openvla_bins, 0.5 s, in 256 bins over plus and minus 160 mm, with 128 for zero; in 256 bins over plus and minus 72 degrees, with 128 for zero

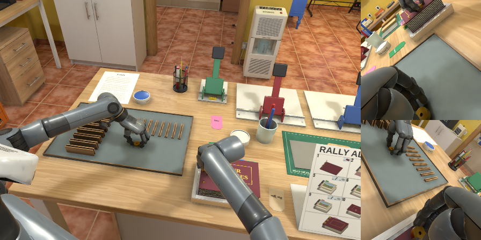R 89 174 991, -2 77 64, -31 -62 72, 15, tips 16 31 123, 25 63 125, 6 63 125, -13 40 58. L -186 98 1169, -4 75 66, -99 -10 5, 26, tips 17 -26 124, 26 -69 125, 6 -68 125, -13 -40 66. Base. Camera 870, 3 -76 -65

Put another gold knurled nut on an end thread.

128 127 129 125 205 193 1 128 129 128 128 128 128 128 128 128 128 129 127 128 128 128 128 128 128 11 128 126 128 127 133 128 128 131 128 128 128 128 128 128 128
